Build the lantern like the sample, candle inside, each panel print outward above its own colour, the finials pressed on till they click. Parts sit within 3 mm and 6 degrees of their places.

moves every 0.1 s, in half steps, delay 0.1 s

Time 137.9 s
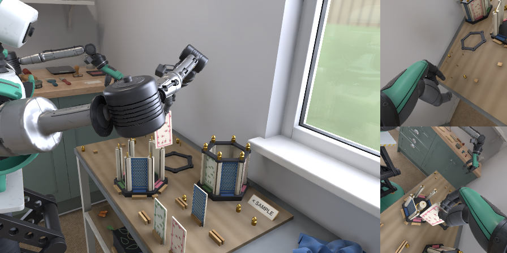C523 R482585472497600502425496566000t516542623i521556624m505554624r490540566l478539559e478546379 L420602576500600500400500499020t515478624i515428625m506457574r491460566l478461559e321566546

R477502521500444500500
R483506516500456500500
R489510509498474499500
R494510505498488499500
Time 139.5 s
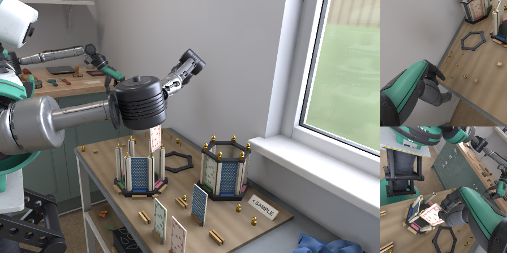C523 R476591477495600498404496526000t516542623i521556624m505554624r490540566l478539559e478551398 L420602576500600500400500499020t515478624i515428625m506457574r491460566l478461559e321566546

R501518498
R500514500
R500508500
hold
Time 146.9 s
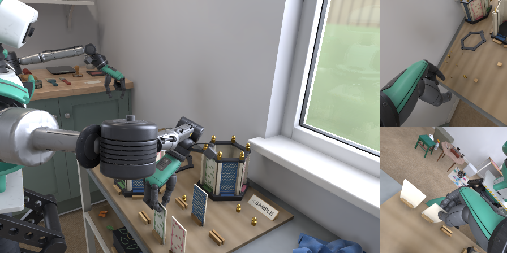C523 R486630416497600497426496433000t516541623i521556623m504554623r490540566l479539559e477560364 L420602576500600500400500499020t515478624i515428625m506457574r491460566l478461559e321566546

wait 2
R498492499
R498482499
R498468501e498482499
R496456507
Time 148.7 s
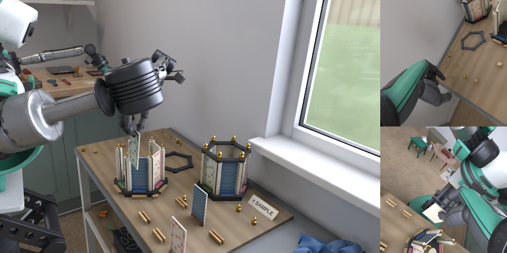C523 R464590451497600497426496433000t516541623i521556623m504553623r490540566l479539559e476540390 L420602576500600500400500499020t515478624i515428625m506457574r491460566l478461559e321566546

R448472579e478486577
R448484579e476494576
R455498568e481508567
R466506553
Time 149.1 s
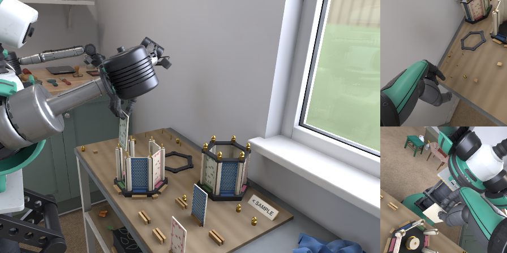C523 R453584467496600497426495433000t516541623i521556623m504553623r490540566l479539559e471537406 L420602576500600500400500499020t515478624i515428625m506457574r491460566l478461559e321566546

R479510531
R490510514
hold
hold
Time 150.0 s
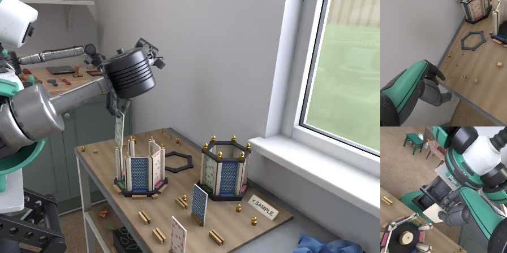C523 R450586474498600496427496431000t516541623i521556623m504553623r490540566l479539559e468540415 L420602576500600500400500499020t515478624i515428625m506457574r491460566l478461559e321566546

R507514510496492493500
R507522506497494495500
R503528503
R500530500
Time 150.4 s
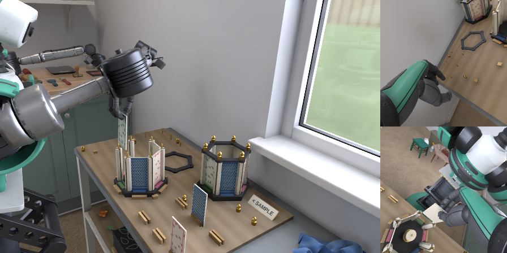C523 R451589475501600494430496428000t516541623i521556623m504553623r490540566l479539559e467541418 L420602576500600500400500499020t515478624i515428625m506457574r491460566l478461559e321566546

R500524500
R500516500
R500510500
hold
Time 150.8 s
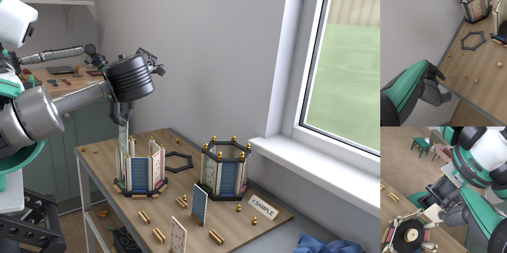C523 R451594475501600494430496428000t516541623i521556623m504553623r490540566l479539559e468544419 L420602576500600500400500499020t515478624i515428625m506457574r491460566l478461559e321566546

R501502498
hold
hold
R496506499501498498500e499492498
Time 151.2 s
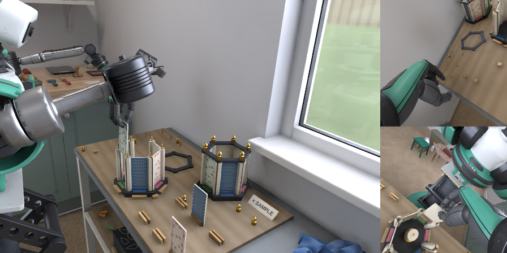C523 R451595475501600494430496428000t516541623i521556623m504553623r490540566l479539559e468544418 L420602576500600500400500499020t515478624i515428625m506457574r491460566l478461559e321566546

R493514496504498495500
R491532493504500493500
R493548494504502493500
R495568496e506520500
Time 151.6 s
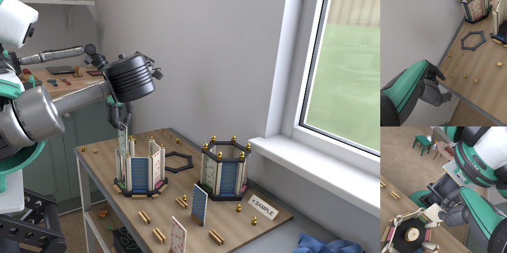C523 R450599475504600496431500428000t516541623i521556623m504553623r490540566l479539559e469544417 L420602576500600500400500499020t515478624i515428625m506457574r491460566l478461559e321566546

R498576499502500499500
R498576499
R500570500
R500554500
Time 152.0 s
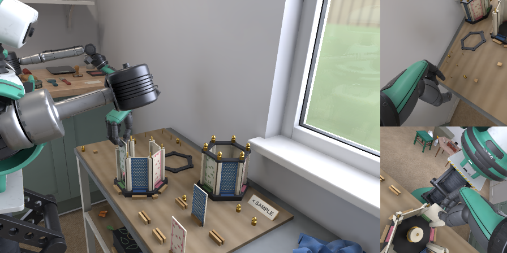C523 R450614474506600497430502428000t516541623i521556623m504553623r490540566l479539559e470550418 L420602576500600500400500499020t515478624i515428625m506457574r491460566l478461559e321566546

R500536500e499510504
R500520500e499504504
R498510499e499502502
hold
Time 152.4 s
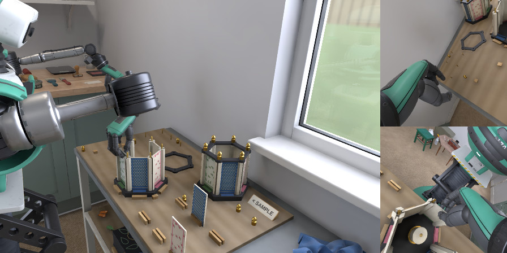C523 R450623474506600497430502428000t516541623i521556623m504553623r490540566l479539559e470554419 L420602576500600500400500499020t515478624i515428625m506457574r491460566l478461559e321566546

hold
hold
Rt501507498i500496499m501497500
Rt500502500i500499500m500499500
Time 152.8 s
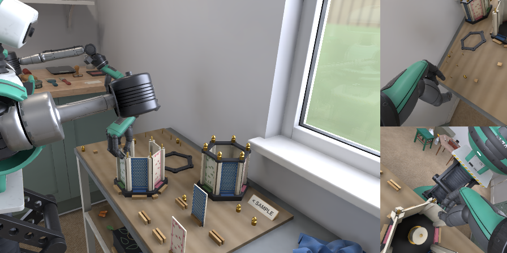C523 R450623474506600497430502428000t516541623i521556623m504553623r490540566l479539559e470554419 L420602576500600500400500499020t515478624i515428625m506457574r491460566l478461559e321566546

Rt500499500i500501500m500501500
Rt500499500i500501500m499501499
Rt500498499i500502499m500502499
Rt500498500i500502500m500503500
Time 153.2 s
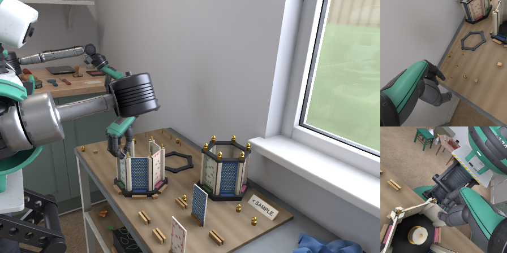C523 R450623474506600497430502428002t516539624i521558623m503555623r490540566l479539559e470554419 L420602576500600500400500499020t515478624i515428625m506457574r491460566l478461559e321566546

Rt500492500i500507501m500507501
Rt499490501i501508502m501508502
Rt499491501m502507502
Rt499494501i502503501m502505502
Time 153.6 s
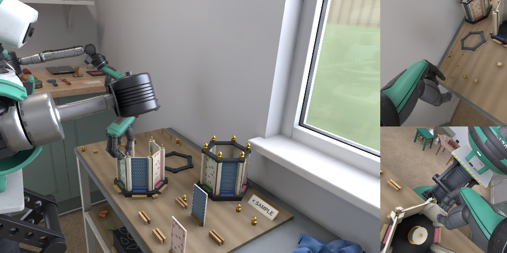C523 R450623474506600497430502428017t515532624i522565625m504562624r490540566l479539559e470554419 L420602576500600500400500499020t515478624i515428625m506457574r491460566l478461559e321566546

Ri502500500
Ri501500500m501502500
R500498500
R500490500
R501482498
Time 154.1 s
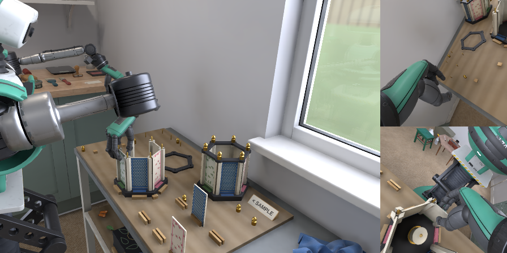C523 R450623474506600497430502428023t515528625i523566625m506566625r490540566l479539559e470554419 L420602576500600500400500499020t515478624i515428625m506457574r491460566l478461559e321566546

R504468493
R510454486
R521450469499500502500e511470463
R531458451
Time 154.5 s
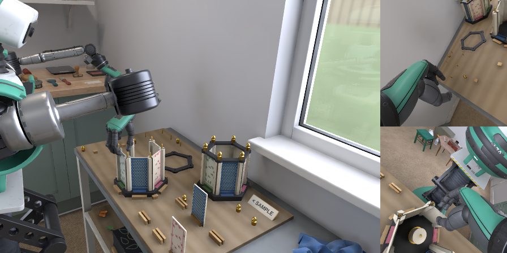C523 R451617473506600497430502428023t515528625i523566625m506566625r490540566l479539559e471551417 L420602576500600500400500499020t515478624i515428625m506457574r491460566l478461559e321566546

R545472432499502504500
R555490418e525492422
R561500411497502503500e522498417
R561506411497502503500e516500415
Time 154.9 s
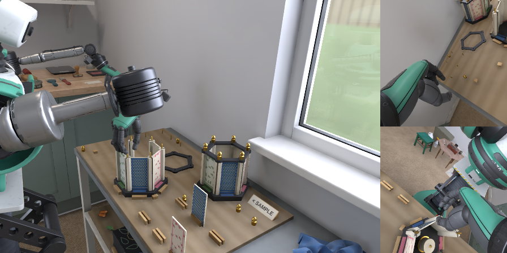C523 R459611460504600497430501429023t515528625i523566625m506566625r490540566l479539559e476547403 L420602576500600500400500499020t515478624i515428625m506457574r491460566l478461559e321566546

R560508409499502504500e512506414
R560506409499502504500e506504414
R558510408496502505500e502512420
R559508411497502503500e498508429
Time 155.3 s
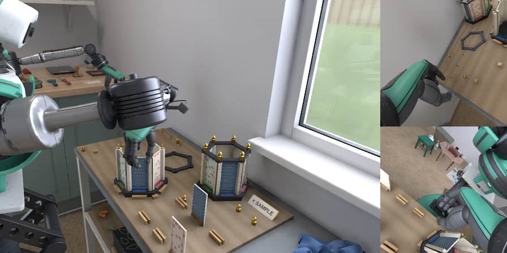C523 R471613441500600497429498430023t515528625i523566625m506566625r490540566l479539559e478548384 L420602576500600500400500499020t515478624i515428625m506457574r491460566l478461559e321566546

R561510411497502503500e493508429
R561508409497502503500e490510433
R560508409499502504500e489510438
R559508411499502504500
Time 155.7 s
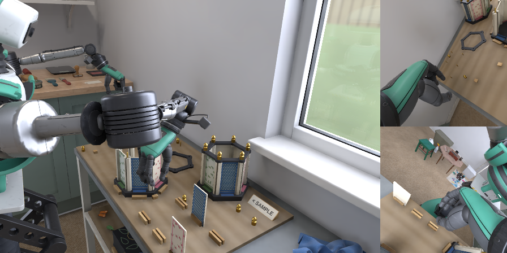C523 R484615422497600496428495431023t515528625i523566625m506566625r490540566l479539559e477550369 L420602576500600500400500499020t515478624i515428625m506457574r491460566l478461559e321566546

R557512412497502503500
R552514419498502501500
R544520436498502501500
R532522455
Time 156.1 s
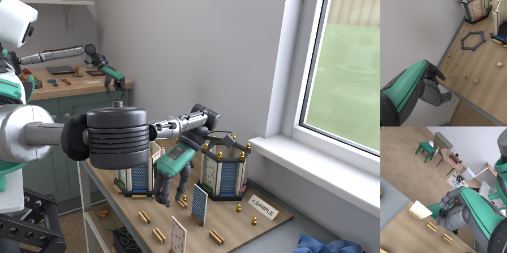C523 R495617404494600496427493432023t515528625i523566625m506566625r490540566l479539559e475553357 L420602576500600500400500499020t515478624i515428625m506457574r491460566l478461559e321566546

R517522476
R507518490
R501510498500500500500e501498502
Re499492502
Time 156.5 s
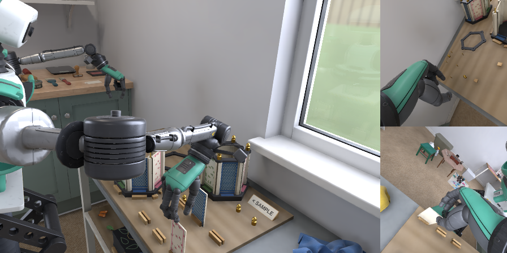C523 R499622397493600495427492432023t515528625i523566625m506566625r490540566l479539559e474555355 L420602576500600500400500499020t515478624i515428625m506457574r491460566l478461559e321566546

hold
hold
R496520499501500496500t500504499i500499500m500498500
R494536498504500493500i500496500m500495500
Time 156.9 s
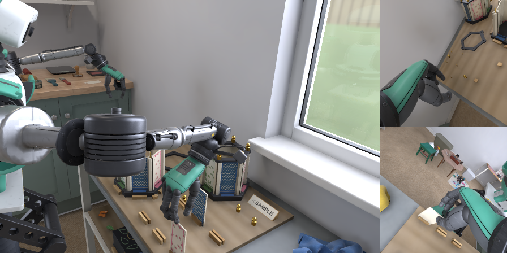C523 R499622397493600495427492432023t515528625i523566625m506566625r490540566l479539559e474555355 L420602576500600500400500499020t515478624i515428625m506457574r491460566l478461559e321566546

R495540496t500504500
R499530498503500497500i500496500
R500518500t500503500i500499500
Rt500501500i500499500
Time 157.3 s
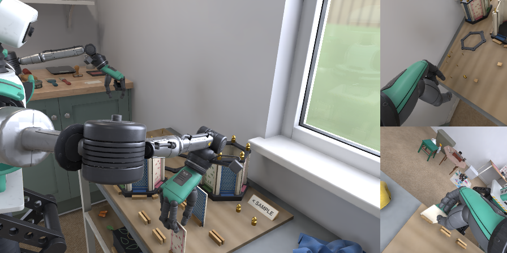C523 R499630397497600498426496432015t515532624i523562625m506561625r490540566l479539559e474557354 L420602576500600500400500499020t515478624i515428625m506457574r491460566l478461559e321566546

hold
hold
Rt501509498i498494498m499497500
hold
Ri498494498m499497500
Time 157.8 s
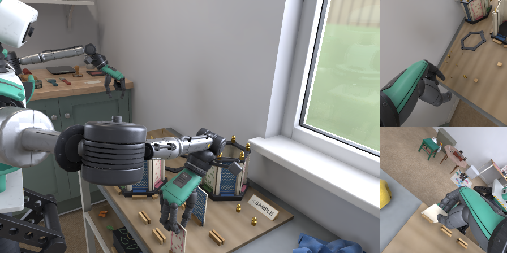C523 R499630397497600498426496432005t516539623i522557624m505559625r490540566l479539559e474557354 L420602576500600500400500499020t515478624i515428625m506457574r491460566l478461559e321566546

Rt501507499i499495499m499496500
Rt501507499i500495498m499496499
Ri500495498m499496499
Rm500496499
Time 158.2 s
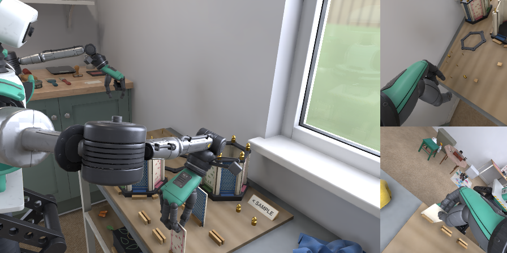C523 R499630397497600498426496432000t516541623i522556623m504555625r490540566l479539559e474557354 L420602576500600500400500499020t515478624i515428625m506457574r491460566l478461559e321566546

Rm500496499
Rt500505498m500495498
Rm500494497
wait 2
R498490499
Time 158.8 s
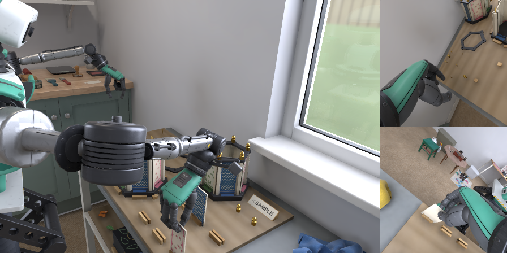C523 R499630397497600498426496432000t516540624i522556623m504553624r490540566l479539559e474557354 L420602576500600500400500499020t515478624i515428625m506457574r491460566l478461559e321566546

R498480501
R496464505500502500500
R494452513500506500500
R483444530500512500500
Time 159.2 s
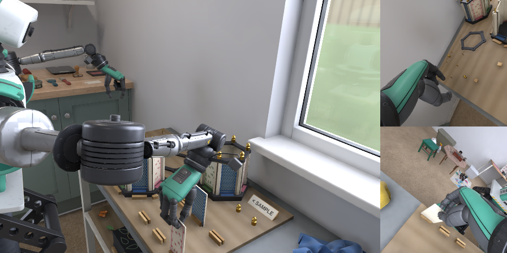C523 R498626397497600498426496433000t516540624i522556623m504553624r490540566l479539559e473556354 L420602576500600500400500499020t515478624i515428625m506457574r491460566l478461559e321566546

R471444550499516502500e505478518
R461448572500522500500e510476532
R455452585500526500500e512478539
R451452592500530500500e511476543
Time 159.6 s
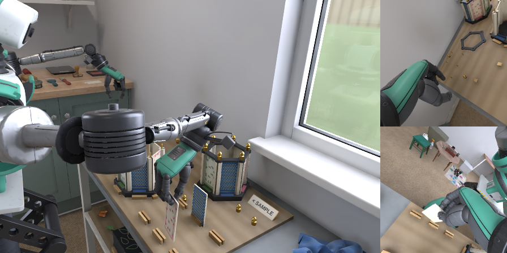C523 R493615407497600498419496442000t516540624i522556623m504553624r490540566l479539559e474552357 L420602576500600500400500499020t515478624i515428625m506457574r491460566l478461559e321566546

R449454591501530502500e512480545
R449452591502530501500e508480546
R449454591502530501500e506478545
R451452592502530501500e503476547
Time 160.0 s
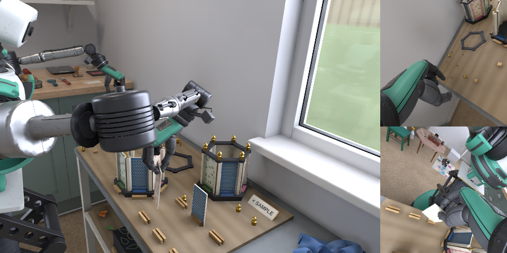C523 R483605426497600498409496460000t516540624i522556623m504553624r490540566l479539559e476548366 L420602576500600500400500499020t515478624i515428625m506457574r491460566l478461559e321566546

R451452592502530501500e502476551
R449454591502530501500e500478550
R448454593502530501500e498478551
R448458593502532501500e495476553
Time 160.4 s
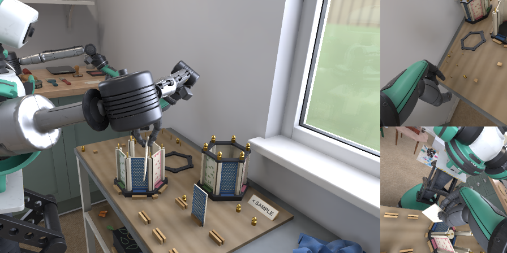C523 R471594448497600498402496483000t516540624i522556623m504553624r490540566l479539559e476541380 L420602576500600500400500499020t515478624i515428625m506457574r491460566l478461559e321566546

R450462596502532501500e497490553
R449466598504532501500e503512555
R447476597503532503500e507532556
R446482599502532501500e501524561
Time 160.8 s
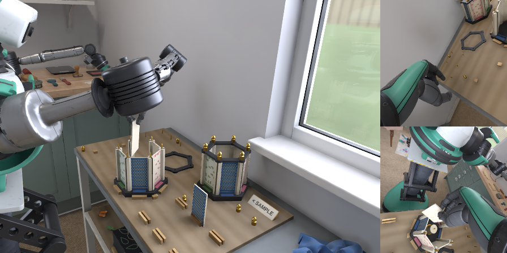C523 R462587465496600499400496502000t516540624i522556623m504553624r490540566l479539559e476541389 L420602576500600500400500499020t515478624i515428625m506457574r491460566l478461559e321566546

R448490595502532501500e495522561
R453498584502528501500e493516552
R464510567502522501500
R480510542504514501500
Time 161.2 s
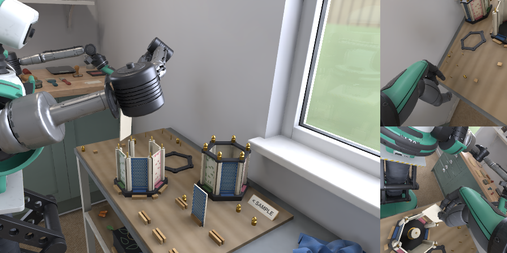C523 R450585486496600499403496525000t516540624i522556623m504553624r490540566l479539559e475545403 L420602576500600500400500499020t515478624i515428625m506457574r491460566l478461559e321567546

R490510520504508501500
R498506506502504499500
hold
hold
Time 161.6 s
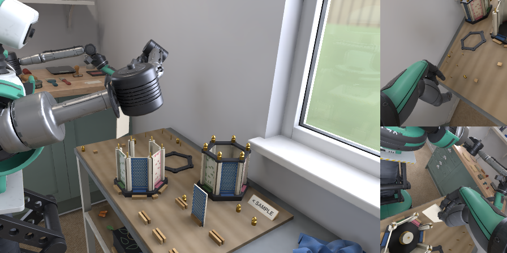C523 R448586490496600501405496531000t516540624i522556623m504553624r490540566l479539559e475546405 L420602576500600500400500499020t515478624i515428625m506457574r491460566l478461559e321567546

R500500500
hold
R502502499498498499500
R505504497498494499500
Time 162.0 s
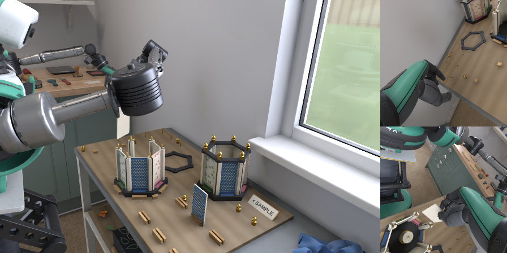C523 R448586490496600501405496531000t516540624i522556623m504553624r490540566l479539559e475546404 L420602576500600500400500499020t515478624i515428625m506457574r491460566l478461559e321567546

R507510498496492499500
R507518496497492497500
R505524497
R501526498
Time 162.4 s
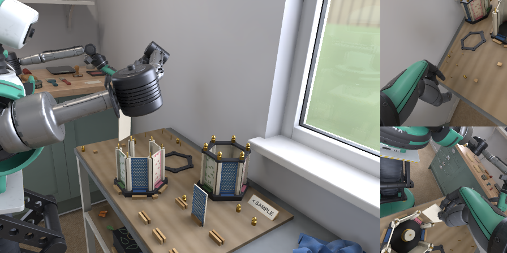C523 R450589490497600498403498526000t516540624i522556623m504553624r490540566l479539559e475547406 L420602576500600500400500499020t515478624i515428625m506457574r491460566l478461559e321567546

R500524500
R500520500
R500514500
R500510500
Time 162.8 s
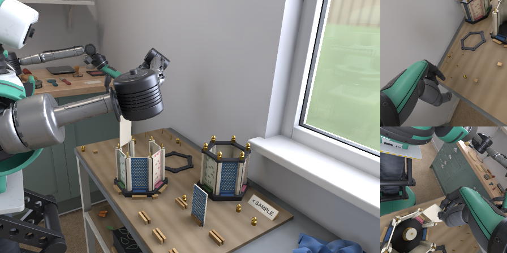C523 R450594490498600498403498525000t516540624i522556623m504553624r490540566l479539559e475550406 L420602576500600500400500499020t515478624i515428625m506457574r491460566l478461559e321567546

hold
hold
hold
R500500500
R500496500e498492499
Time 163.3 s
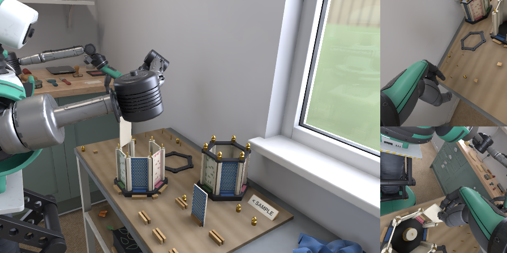C523 R450595489498600498403498525000t516540624i522555623m504552623r490540566l479539559e475550406 L420602576500600500400500499020t515478624i515428625m506457574r491460566l478461559e321567546

R500486500e497488503
R500476500e496484501
R500472500
R500472500
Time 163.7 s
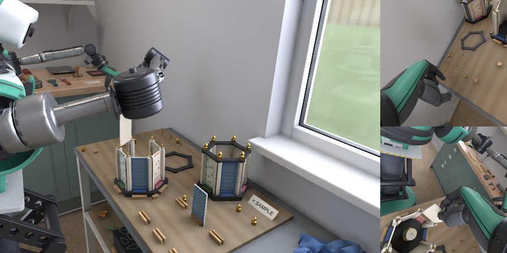C523 R450591490498600498403498525000t516540624i522555623m504552623r490540566l479539559e475547406 L420602576500600500400500499020t515478624i515428625m506457574r491460566l478461559e321566546

R499482498
R500486500
R500492500
R500496500
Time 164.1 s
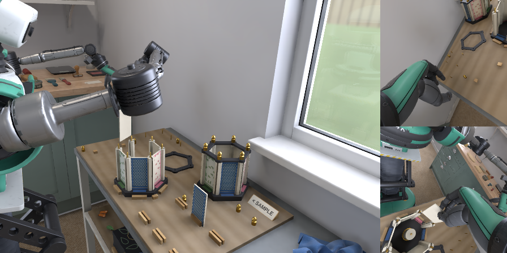C523 R450588490498600498403498525000t516540624i522555623m504552623r490540566l479539559e474546406 L420602576500600500400500499020t515478624i515428625m506457574r491460566l478461559e321566546

hold
hold
R500504500498500501500
R499510502498498501500
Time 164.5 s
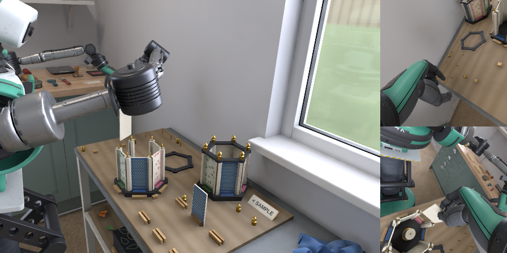C523 R450587489498600498403498525000t516540624i522555623m504552623r490540566l479539559e474546406 L420602576500600500400500499020t515478624i515428625m506457574r491460566l478461559e321566546

R499520502498498501500
R500526500
R500526500
R500520500
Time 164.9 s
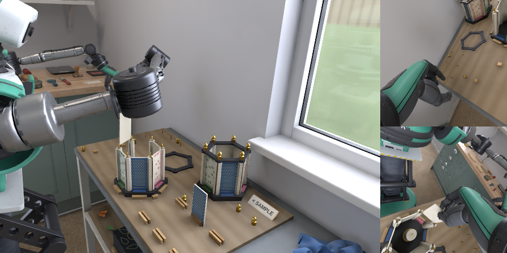C523 R450592490497600496403498525000t516540624i522555623m504552623r490540566l479539559e474548408 L420602576500600500400500499020t515478624i515428625m506457574r491460566l478461559e321566546

R499514498
R499510498
R500504500
hold
